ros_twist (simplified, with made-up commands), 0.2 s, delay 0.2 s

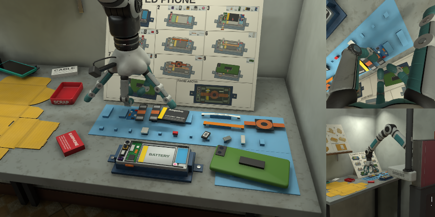R 653 90 53, 0 0 -100, 97 24 -1, 30, tips 0 -23 133, 113 -37 129, 13 18 133, -14 18 133, -112 -36 129. Base. Camera 81 -281 485, 74 37 -57, 42 -91 -4

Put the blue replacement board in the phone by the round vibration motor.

twist: {linear: {x: -0.005, y: 0.000, z: 0.019}, angular: {x: -0.01, y: 0.01, z: -0.09}}
gripper: {position: 0.033}
thumb: {thumb_x: 0.000, thumb_y: -0.011, thumb_z: -0.003}
index: {index_x: 0.000, index_y: 0.000, index_z: 0.000}
middle: {middle_x: 0.010, middle_y: 0.009, middle_z: 0.000}
ring: {ring_x: -0.005, ring_y: 0.009, ring_z: 0.000}
little: {little_x: 0.000, little_y: 0.000, little_z: 0.000}
cmd_vel: {linear: {x: 0.000, y: 0.000}, angular: {z: 0.00}}
